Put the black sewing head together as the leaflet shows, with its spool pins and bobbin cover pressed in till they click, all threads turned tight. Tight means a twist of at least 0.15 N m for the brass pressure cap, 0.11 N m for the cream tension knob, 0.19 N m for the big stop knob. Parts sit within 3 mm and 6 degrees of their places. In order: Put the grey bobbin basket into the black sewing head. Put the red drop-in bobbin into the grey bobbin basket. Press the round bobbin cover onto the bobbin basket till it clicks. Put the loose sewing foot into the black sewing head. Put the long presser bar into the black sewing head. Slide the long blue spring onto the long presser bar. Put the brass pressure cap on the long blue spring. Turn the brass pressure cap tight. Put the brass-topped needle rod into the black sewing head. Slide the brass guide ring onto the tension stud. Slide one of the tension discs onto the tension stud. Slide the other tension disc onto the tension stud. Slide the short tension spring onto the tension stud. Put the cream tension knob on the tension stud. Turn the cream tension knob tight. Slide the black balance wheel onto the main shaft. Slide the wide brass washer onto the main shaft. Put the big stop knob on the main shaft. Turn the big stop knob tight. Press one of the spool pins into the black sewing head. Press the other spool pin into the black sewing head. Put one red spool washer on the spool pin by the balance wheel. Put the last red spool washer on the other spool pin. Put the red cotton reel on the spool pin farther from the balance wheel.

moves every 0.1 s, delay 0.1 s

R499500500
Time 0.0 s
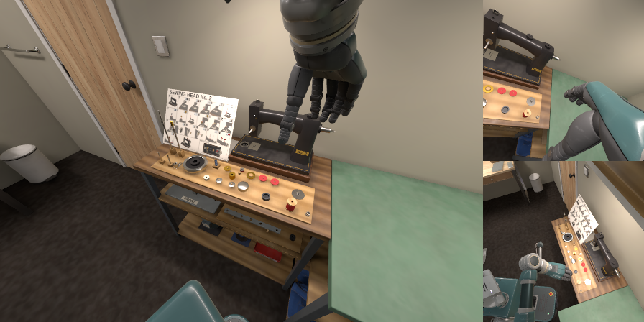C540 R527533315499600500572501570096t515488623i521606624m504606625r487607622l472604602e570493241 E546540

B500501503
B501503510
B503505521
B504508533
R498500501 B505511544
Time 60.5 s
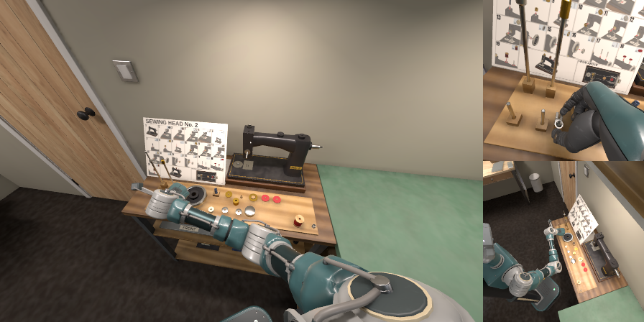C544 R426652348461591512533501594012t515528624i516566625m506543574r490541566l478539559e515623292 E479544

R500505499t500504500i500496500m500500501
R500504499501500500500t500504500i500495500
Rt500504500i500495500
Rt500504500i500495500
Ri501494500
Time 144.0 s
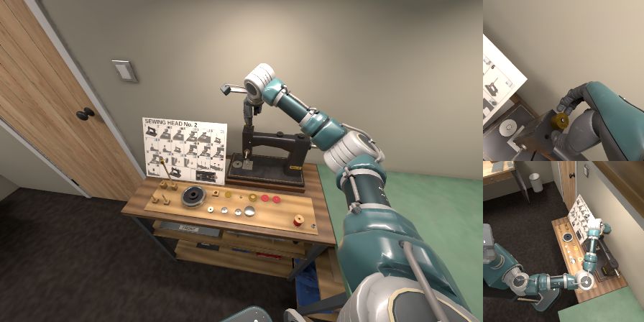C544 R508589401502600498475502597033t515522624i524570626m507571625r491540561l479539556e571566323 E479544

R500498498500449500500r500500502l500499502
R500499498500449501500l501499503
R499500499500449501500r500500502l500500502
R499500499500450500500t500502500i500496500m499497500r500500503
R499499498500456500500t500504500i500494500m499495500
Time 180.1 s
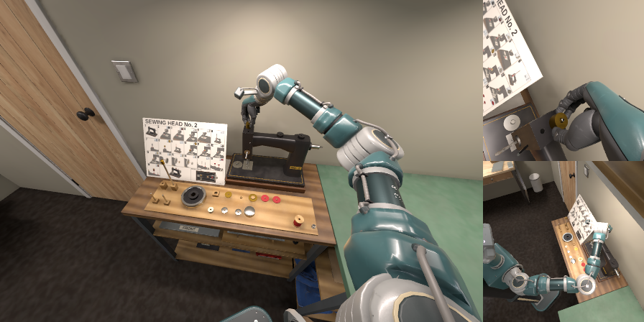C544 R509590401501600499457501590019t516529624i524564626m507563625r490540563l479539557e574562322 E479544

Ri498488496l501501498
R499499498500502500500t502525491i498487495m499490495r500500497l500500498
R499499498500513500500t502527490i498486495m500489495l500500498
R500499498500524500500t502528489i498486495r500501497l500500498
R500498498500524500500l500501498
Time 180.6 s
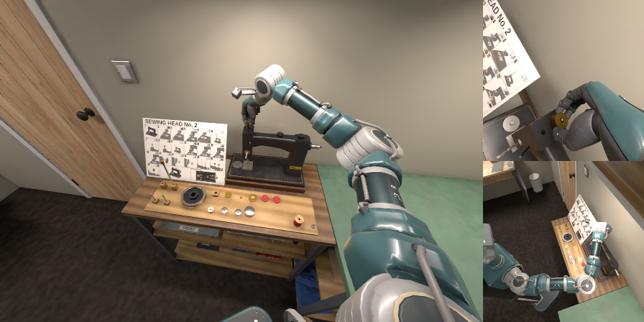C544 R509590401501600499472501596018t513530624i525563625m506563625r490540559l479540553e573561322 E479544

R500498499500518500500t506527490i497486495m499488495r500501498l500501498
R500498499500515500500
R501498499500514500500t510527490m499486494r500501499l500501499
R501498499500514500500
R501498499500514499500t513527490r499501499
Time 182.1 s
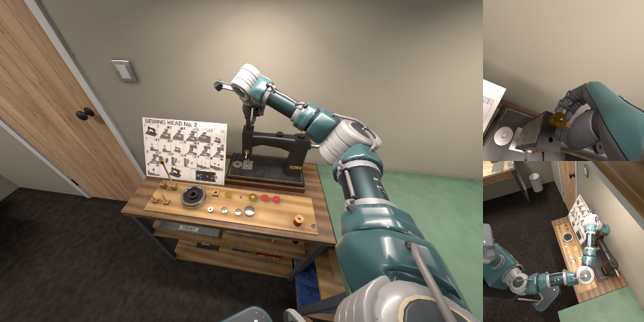C544 R509589401501600499534501594016t510531624i525563626m505560624r490543556l478542551e564559326 E479544

R498499499500510500500
R497498499500512500500
R495498499500511500500m500497499
R495499499500511500500
R495499499500511500500
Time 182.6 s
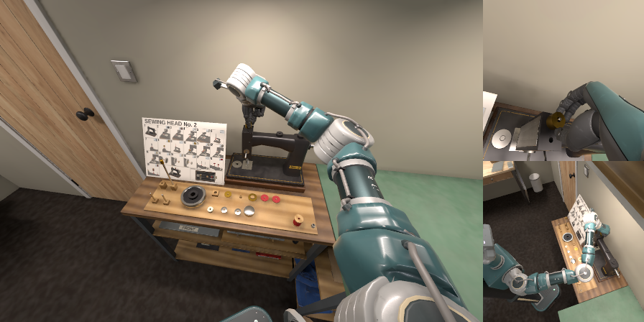C544 R509589401501600499551500586014t511531624i523564625m506557623r490543556l478542551e559559328 E479544

R495499500500511500500t517527489
R495498500500510500500
R494498500500506501500
hold
hold
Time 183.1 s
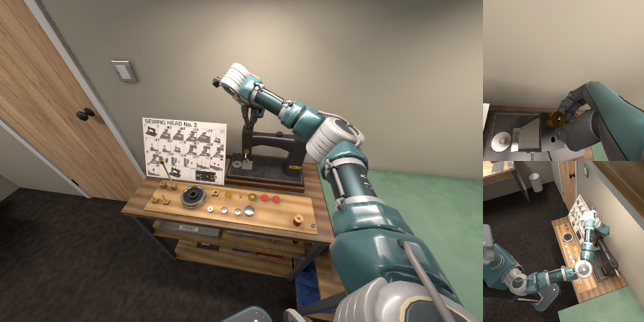C544 R510589401501600498562501578013t511532623i522563625m506555622r490543556l478542551e555559329 E479544

R494498501501500500500t513521493i499486496m500499500
Rt505507499i500495499m500499500
Rt500499500i500501500m500501500
Rt501499500i499501500m500501500
Rt502499500i499502500m500502500
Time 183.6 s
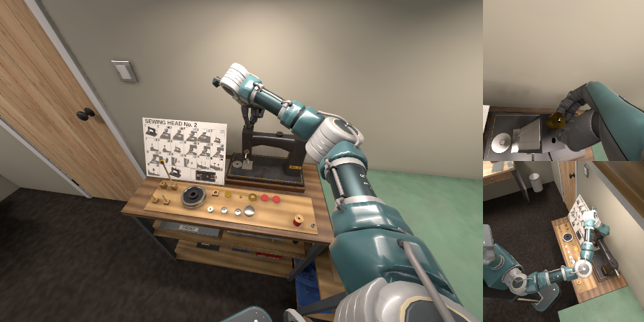C544 R509589401501600499563500578016t508529624i522565625m506556623r490543556l478542551e555559329 E479544

Rt502499500i500502500m500503500
Rt503495500i500506500m501509501r500499501l500499501
Rt505494500i501506500m501513502r500499504l500500503
Rt505495500i501504500m501514502l500499503
Rt503498500i501500500r500499507l501498506
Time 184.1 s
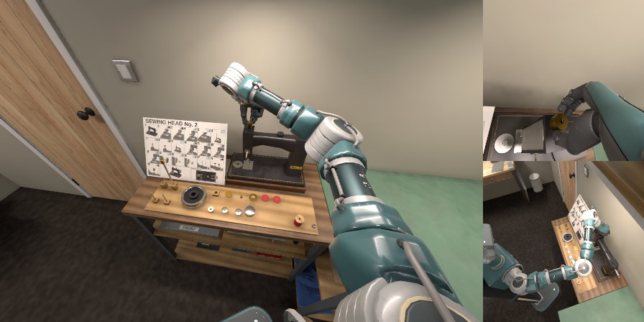C544 R509589401501600499562500578033t514523624i523571626m506570625r490542559l478541554e555559328 E479544

R501499497500498500500i501499500m500501501
R501500497500488500500t500501501r500499505l500500503
R500500498500476500500m500497500r500500502l500500502e521501495
R500499499499464500500r500500501
R499499499500456500500
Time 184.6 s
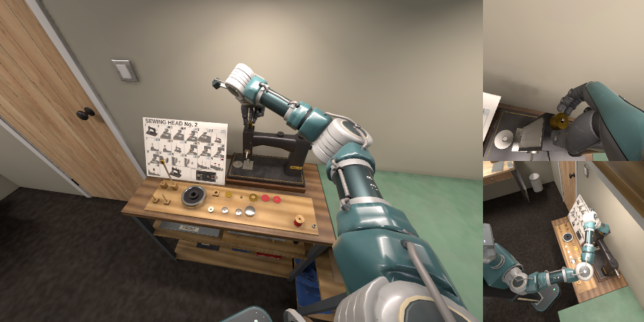C544 R509589401501600499536501593032t515523625i524570626m507570625r490540566l478539559e563559326 E479544

R499499498500451500500
R499499498500452500500t500504500i500497500m500497500e526503489
R499498499500458501500t500506500i500495500m500495500
R498500499500467501500t500506500i500495500m500495500
R498500499500481501500t500506500i500494500m500495500
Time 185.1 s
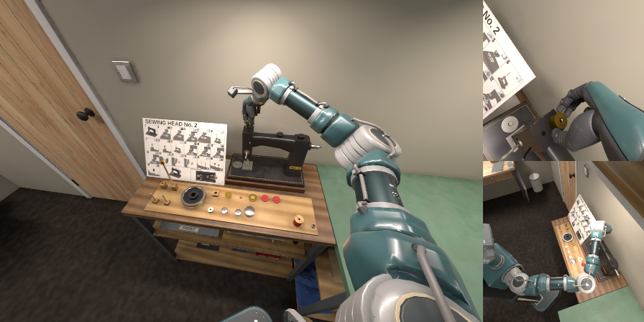C544 R508590401502600498462502593023t515528625i524566626m507566625r490540566l478539559e573561322 E479544

Rt500500499i500494500m499500500
R499499498t500504499i500499500m500499500
Rt501512497i499496498m500496498r500500499l501500499
Rt502518495i499494497m500493497r500500497l501500497
hold
Ri499493498r500500497l501500497
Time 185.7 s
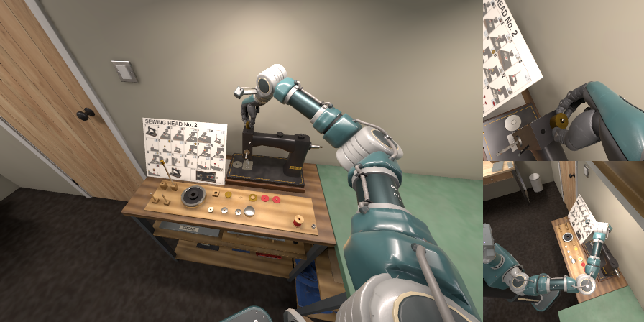C544 R508590401501600498457502590020t515529624i524564625m506565625r490540564l479539557e574562322 E479544

Rr500500497
R499499499501502500500t502519494i498491498m500492497l501501498
R499499499500513500500t502522493i498489497m500490496r500500497l500500498
R499499499500524500500t503524492m500489496l500500498
R499499499500524499500t504526491i498488496r500501497l500500498
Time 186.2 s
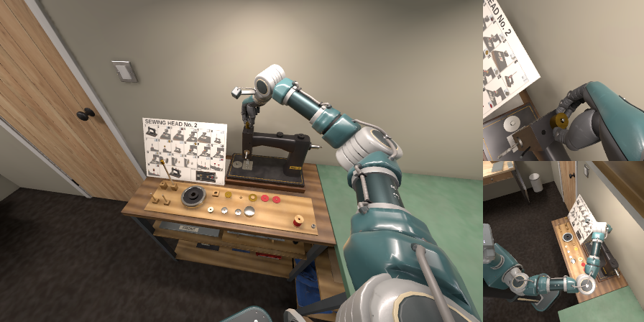C544 R508590401501600498472502596019t512529624i524563625m507564625r490540559l479539554e573562322 E479544

R500499499500518499500t507529489i498488496m499487495l500501498
R501499499500515500500
R501499499500514500500r499501499l500501499
R501499499500514500500t509528489m499486494l500501499
R501499499500514499500e493495503
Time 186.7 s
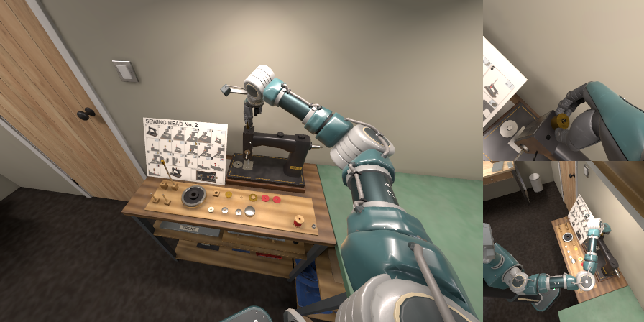C544 R508590401501600499499501600018t509530624i524561625m507565625r490542557l478541551e570561324 E479544

R502499499500514499500t512528489r500501499
R502499499500514500500
R502499499500515500500t514528489m498484493r500501499
R502499499500515500500
R503499499500515499500t517528489
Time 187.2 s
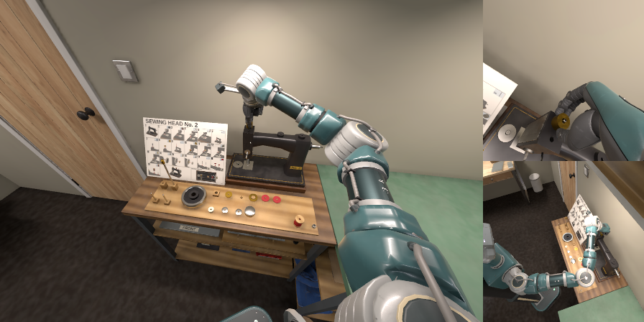C544 R508589401500600499522501598017t513531624i524560625m506566625r490543556l478541551e566560325 E479544

R504499499500514499500t510527490
R504499499500510499500
Rt495520492i498492497m499484494
Ri499492497
hold
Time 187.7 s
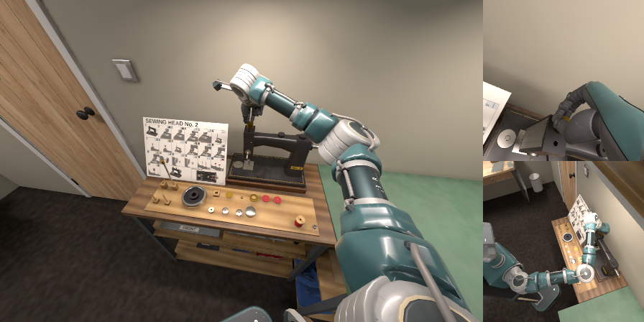C544 R508589401501600500534500594000t526547620i523557624m506564625r490543556l478541551e564559325 E479544

R506499495t495511495
Rt494503499i499497499m500490496r500499502l500499501
Rt491488503i500506501m500499499r500499503l501499505
Rt489478505i501512502m500505500r500498508l501497506
Rt489476505i501513502m500506500r500499505l501499506
Rt487475504i500508501
Rt485473504m500502500r500500502l500500503
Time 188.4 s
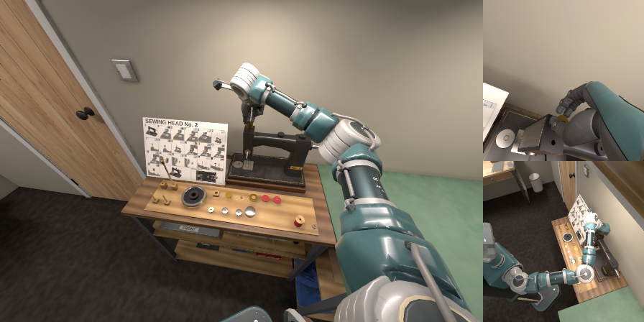C544 R509589401500600500535500594015t528539621i524569626m506570625r490541563l479539558e564559325 E479544

Rt483471503r500500502
Rt490492500r500500502l500500501
Rt499506500r500500502
R496501500499497500500t503510500
R498500499500487500500t504508500
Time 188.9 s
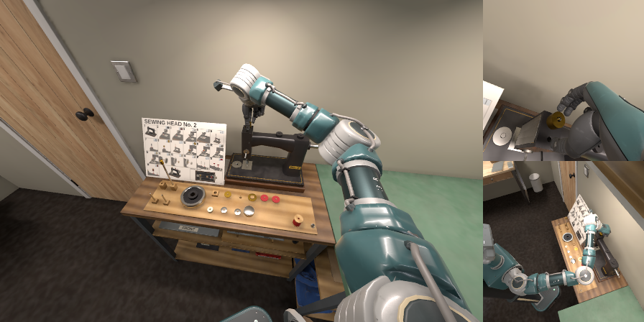C544 R509589401501600499535501594038t512518625i524571626m506571625r490541566l479539560e563559326 E479544

R500499498500475500500
R502499498500463500500
R500499498500455500500t500503500i500496500m500497500e524502490
R499498498500457500500t500505500i500493500m500495500
R499498499500466500500t500505500m500495500
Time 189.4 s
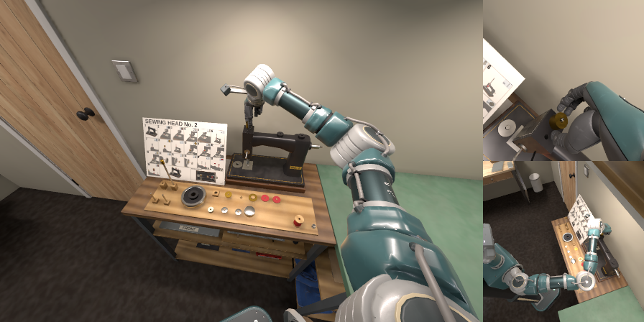C544 R509589401502600498480502598030t515524625i524569626m506569625r490541566l479539560e573560322 E479544

R498498499500480501500t500505500i500498500m500495500
Rt500505500i500499499m500495500
Rt500501500m500495500
Rt501508498i500494499m500497499r500500499l500500499
Rt501516495i499490498m500494496r500500497l501500497
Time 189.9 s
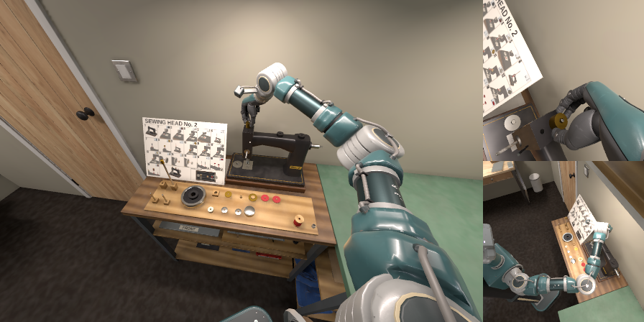C544 R509589401501600498457502590022t515527625i524565625m506564626r490541566l478539560e574561322 E479544

Rt502523492i498488497m500491495
Rt502519494i498491497m500492496r500500497l501501497
Rt501515496i499492498m500494498r500500497l501500497
R499499498501502500500t502517495i499491497m500493497r500500497l500500498
R500499498500513500500t502519494i498490497m500492497r500500497l500500498
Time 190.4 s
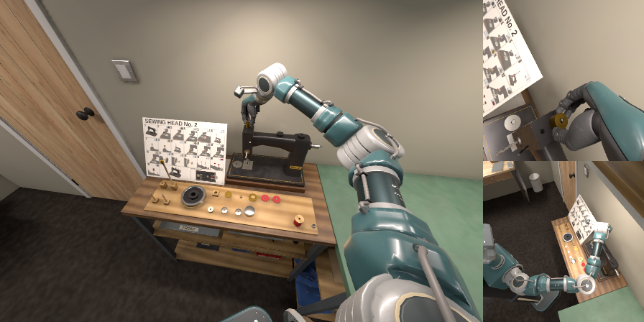C544 R509589401501600499458502591020t515529625i524563626m506563625r490540561l479539555e574561322 E479544

R500500498500524500500i498490497r500500497l500500498
R500499498500524499500t503519494m499491496l500501498
R500499499500518499500t506522492i498489496m499489495r500501498l500501498
R501500499500515500500t508524491i498488496m499487494r500501498
R501499499500514500500t509527490i497487496m499486494l500501499
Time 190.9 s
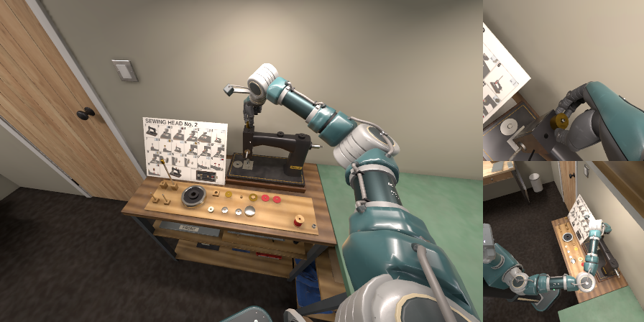C544 R509589401501600498490502599018t512530624i525562625m506564625r490541557l478540552e572560323 E479544

R502499499500514500500i497488496r499501499
R502499499500514499500t510527490m499485494l500501499
R502499499500514499500r500501499
R502500499500514499500
R502500498500514500500t514527490m499484493r500501499e492497503
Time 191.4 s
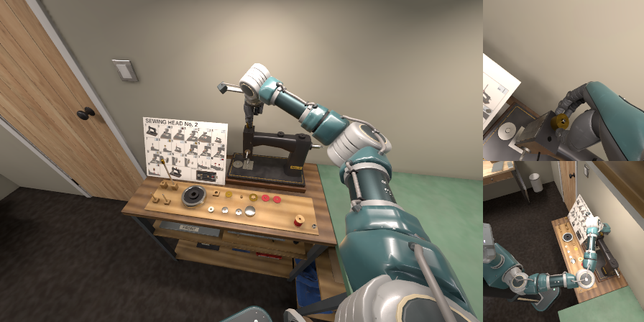C544 R509589401501600499513501599018t509530624i525561625m506565625r490542556l478542551e568560325 E479544

R503500498500515500500
R502500498500515500500
R499499499500513500500t513526490i496484494m501490495
R497499499500508499500i496482494m501495498
Rt510526490m501498500
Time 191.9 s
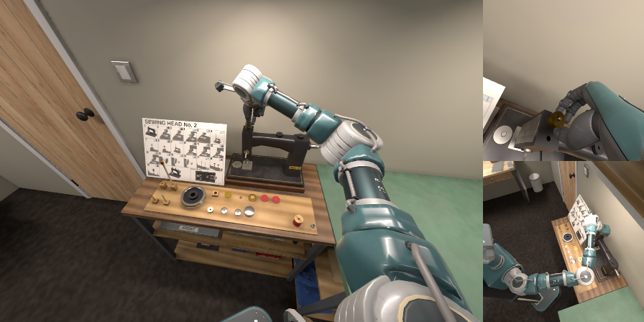C544 R509590401501600499534501594014t513531624i524564626m506556622r490543556l478542551e563559326 E479544

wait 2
Rt508520493i498486495m500498499
Rt503507499i499495499m500499500
Rt500499500i500501500m500501500
Ri500502500m500502500
Rt501499500i500502500m500503500
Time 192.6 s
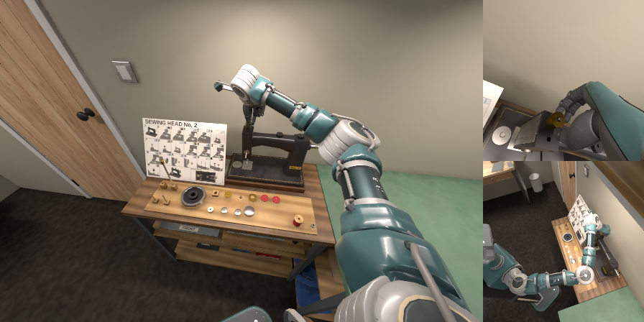C544 R510590401502600499535501594018t512529624i524565626m506557623r490543556l478542551e563559327 E479544

Rt502499500i500503500m500503500
Rt503496500i500505500m500507501r500499502l500499501
Rt503495500m501510501r500497503
Rt503496500m501511502r500498506l500499504
Rt501499500i500500499m500506501r500499504l501499503
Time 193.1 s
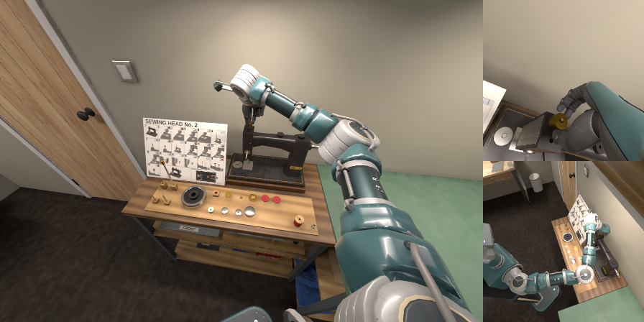C544 R509590401501600499535501594031t514523624i524571626m506568624r490540558l478541552e563559326 E479544

R500499498500498501500m500501500l501499506
R500499498500488500500m500499500r500501504
R499499499500475500500r500500504l500499504
R499499499500462500500l500500502
R499499498500455500500t500502500i500498500m500498500r500500502e525503489
